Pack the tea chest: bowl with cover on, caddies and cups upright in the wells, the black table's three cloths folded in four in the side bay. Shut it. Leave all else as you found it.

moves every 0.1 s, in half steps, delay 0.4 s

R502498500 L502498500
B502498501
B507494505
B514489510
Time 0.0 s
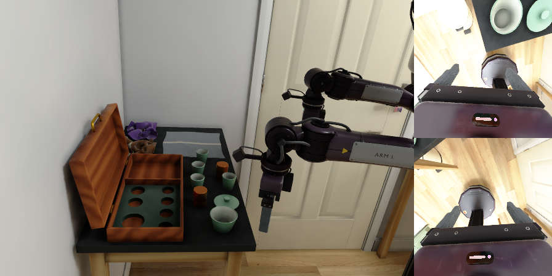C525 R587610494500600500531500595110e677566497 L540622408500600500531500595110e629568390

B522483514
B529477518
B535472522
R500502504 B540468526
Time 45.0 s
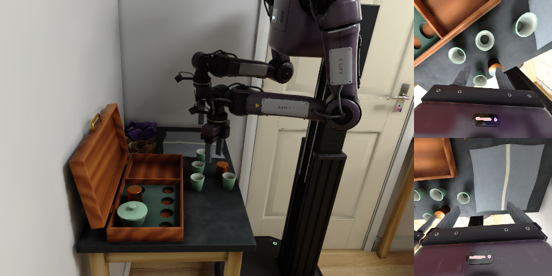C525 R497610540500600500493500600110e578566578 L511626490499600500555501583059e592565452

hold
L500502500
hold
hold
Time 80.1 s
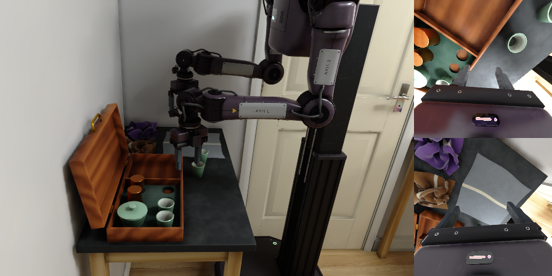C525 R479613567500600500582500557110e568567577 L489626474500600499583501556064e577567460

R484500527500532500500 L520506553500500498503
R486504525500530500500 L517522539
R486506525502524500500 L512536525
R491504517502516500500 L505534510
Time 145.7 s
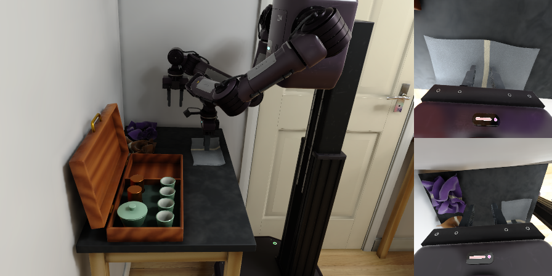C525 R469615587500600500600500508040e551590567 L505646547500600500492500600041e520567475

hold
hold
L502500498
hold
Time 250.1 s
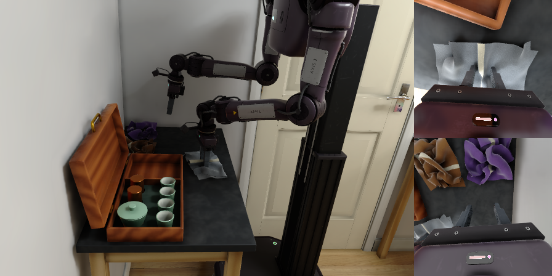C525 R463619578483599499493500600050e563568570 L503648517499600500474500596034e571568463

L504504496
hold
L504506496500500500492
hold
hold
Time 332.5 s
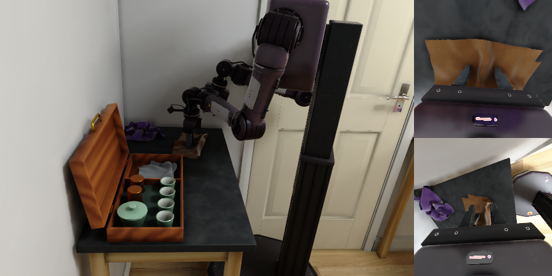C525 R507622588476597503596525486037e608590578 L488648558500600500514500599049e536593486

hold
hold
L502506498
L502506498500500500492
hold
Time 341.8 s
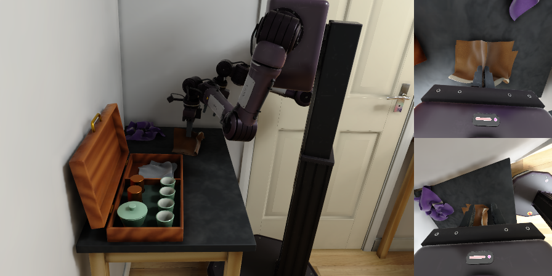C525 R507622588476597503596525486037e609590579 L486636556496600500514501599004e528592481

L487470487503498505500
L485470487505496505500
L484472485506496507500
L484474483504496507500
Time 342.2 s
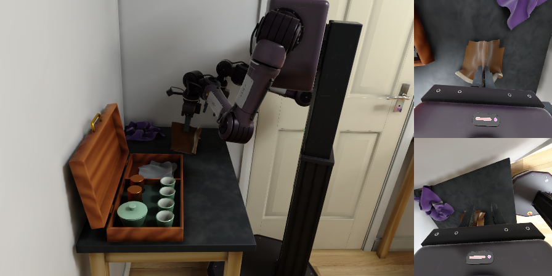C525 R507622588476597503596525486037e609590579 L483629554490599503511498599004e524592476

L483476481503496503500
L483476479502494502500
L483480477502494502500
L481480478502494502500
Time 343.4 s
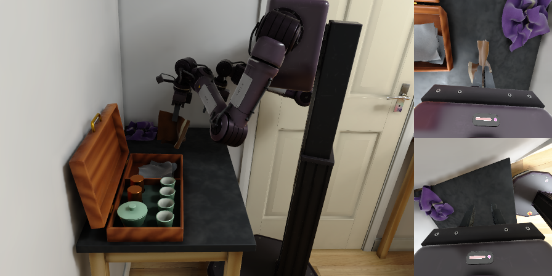C525 R507622588476597504596525486037e609590579 L471614542482598508501492600004e518590467

L491490486500496500500
L494492491e505502503
hold
hold
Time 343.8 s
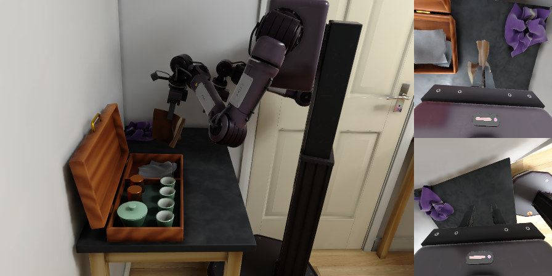C525 R507622588476597504596525486037e609590579 L467610538481598509498491600004e517589464

hold
L502498498
hold
hold
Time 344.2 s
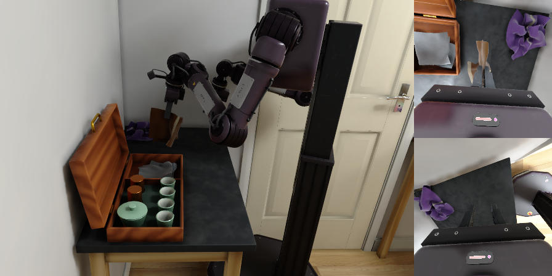C525 R507622588476597504596525486037e609590579 L465609536481598508496491599004e518589464

hold
hold
hold
hold
hold
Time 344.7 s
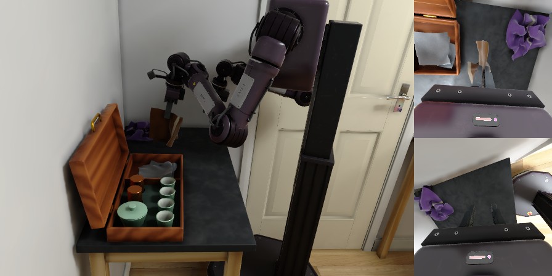C525 R507622588476597504596525486037e609590579 L465609535481598508496491600004e518589464

hold
hold
hold
hold
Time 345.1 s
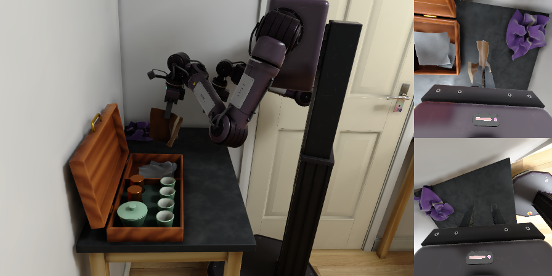C525 R507622588476597504596525486037e609590579 L465609535481598508496491600004e518589464

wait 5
Le518508508
Le532514513
Le532512513
Le525510513
L499500496
L495500495502500500500e514504509
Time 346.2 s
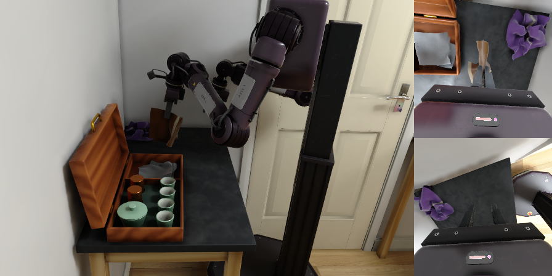C525 R507622588476597504596525486037e609590579 L465609535481598508496491600004e519590465

L490500490e512502510
L486500485
L482500482
L477502481502498500500
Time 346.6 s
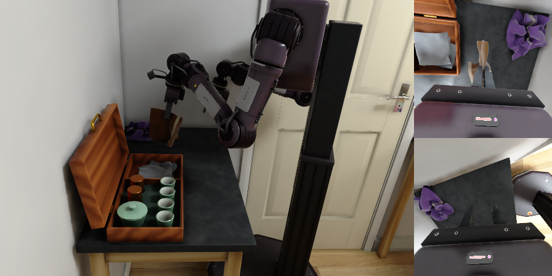C525 R507622588476597504596525486037e609590579 L464609535481598508496491599004e525592467

L480506482
L482512484502500498500
L485518487
L488522490502500502500
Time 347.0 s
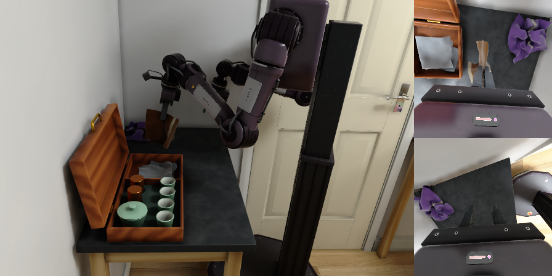C525 R507622588476597504596525486037e609590579 L460609532481598509496490599004e527592468

L492524490
L495524487
L498522482
L497520478498500498500
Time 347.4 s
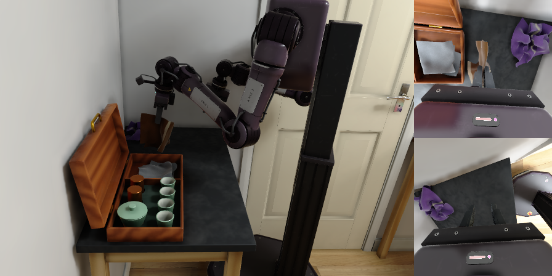C525 R507622588476597504596525486037e609590579 L457612529483598510495489599004e529593470

L501520475496500499500
L503518475496498499500
L504516472496498499500
L504514472
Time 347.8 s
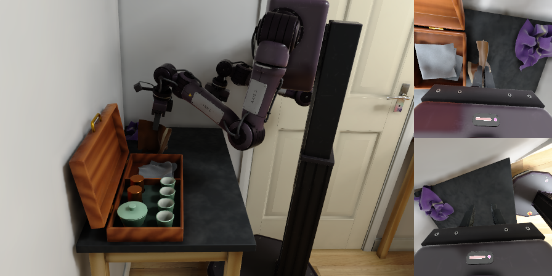C525 R507622588476597504596525486037e609590579 L455617526482598511495488599004e532594471

L504514472
L504514472
L504512472
L502512473
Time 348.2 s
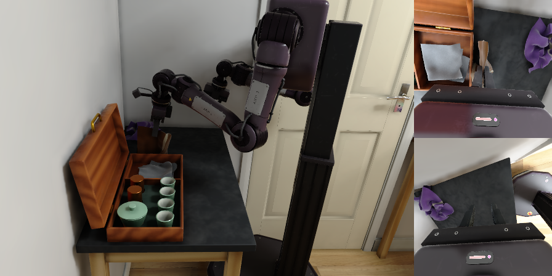C525 R507622588476597504596525486037e609590579 L455622521483598508495491599004e534594468

L502512473502500498500
L504512472
L504512472
L504512472
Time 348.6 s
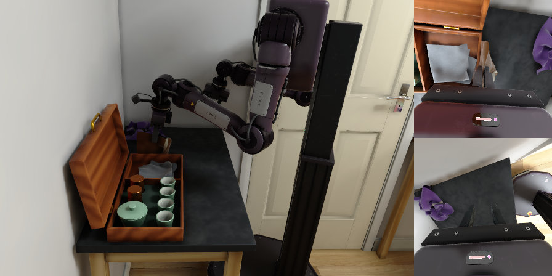C525 R507622588476597504596525486037e609590579 L455625515483598507495492600004e539594467

L504510472502500500500
L504510472
L502512473502500500500
L502512473
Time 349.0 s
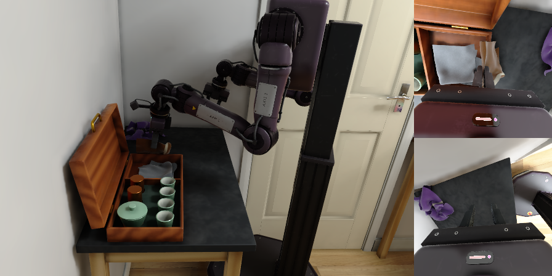C525 R507622588476597504596525486037e609590579 L456628508484598508495491599004e543595468

L504512472502500500500
L504512472
L504514472
L504514472502500500500
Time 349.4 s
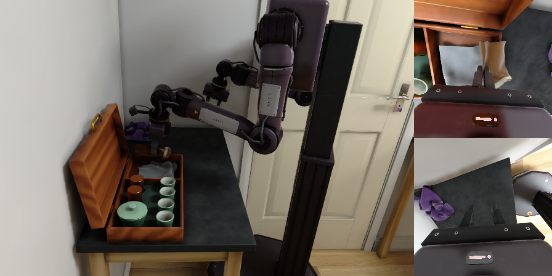C525 R507622588476597504596525486037e609590579 L456631502485598510495489599004e547595470

L502512473
L502510473
L504510472
L504512472502500502500
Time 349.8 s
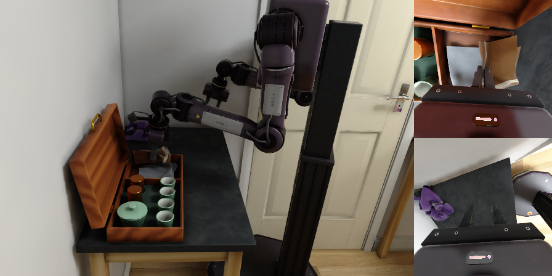C525 R507622588476597504596525486037e609590579 L456634496485598511495488599004e551595473

L504512472
L504512472
L502510473500500500500
L501508477
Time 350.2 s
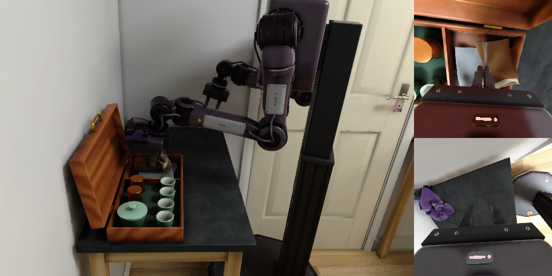C525 R507622588476597504596525486037e608590579 L457637490485598512495487599004e553594476

L503504485
hold
L502500498
hold
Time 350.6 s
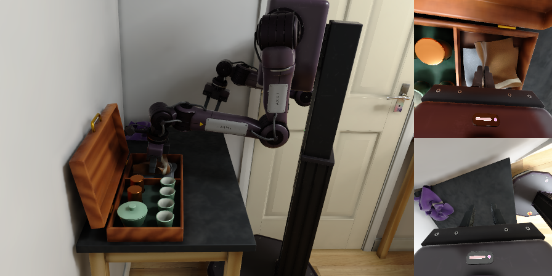C525 R507622588476597504596525486037e608590579 L457640485485598513495486599004e555594480

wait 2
L502498500502500500516
hold
L502498502500500500500
hold
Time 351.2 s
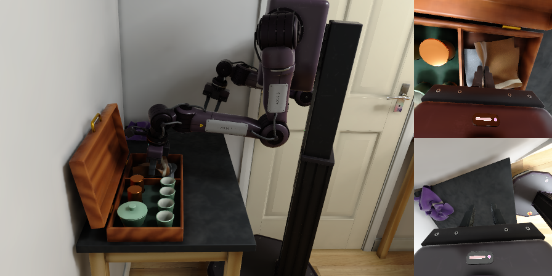C525 R507622588476597504596525486037e608590579 L457640483485598513495486599004e555594481

hold
hold
hold
hold
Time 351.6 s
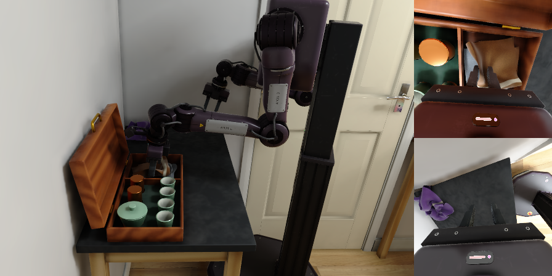C525 R507622588476597504596525486037e608590579 L457640483485598513495486599020e555594482

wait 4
L502496498
L501490496
L501484494
L503478493
L502474491
L502474491
L503484493
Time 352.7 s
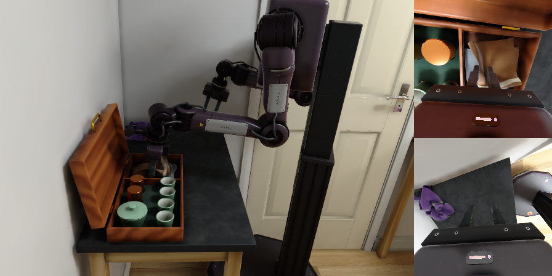C525 R507622588476597504596525486037e608590579 L457639483485598513495486599020e555594481

L502494498500500500503
hold
hold
hold
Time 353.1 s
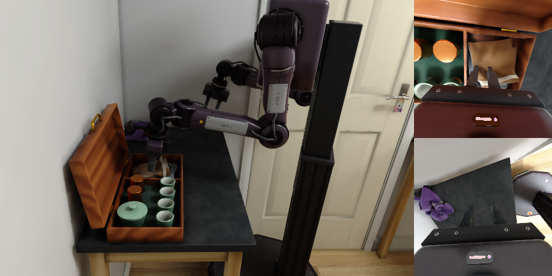C525 R507622588476597504596525486037e608590579 L457634481485598513495486599020e554594480

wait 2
L503494503498504502500
L502488508497508507503
L501480514496512511500
L501474522495516513506
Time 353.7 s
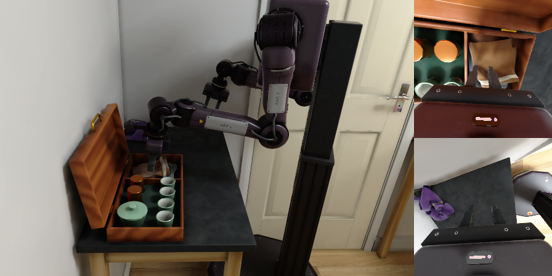C525 R507622588476597504596525486037e608590579 L457634481485598513495486599023e554594479

L500470529494522518500
L499470531494524520500
L498472537494524518500
L496478544495526515503
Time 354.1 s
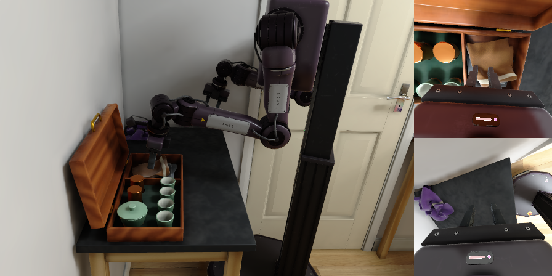C525 R507622588476597504596525486037e608590579 L457631483481597513501487599023e556594479

L492486555499528513500
L490492566500530508500
L489496570500532508500
L488498572500532508500
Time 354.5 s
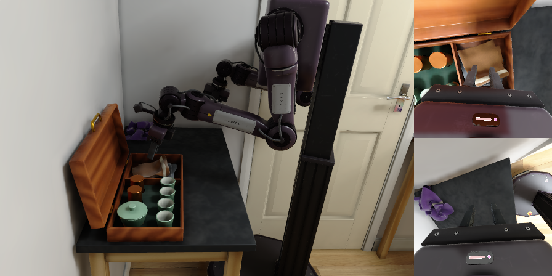C525 R507622588476597504596525486037e608590579 L457625490471595512520494598029e560593475

L490500574502530508500
L491500568502528508503
L495500540501518504500
L499498513
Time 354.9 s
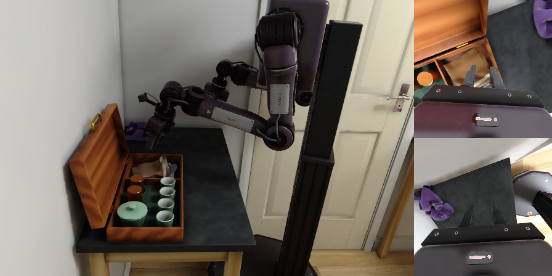C525 R507622588476597504596525486037e608590579 L454623504467593518542497591032e558594476

hold
hold
L499500515500508502500
L494500544499520506500e479502509
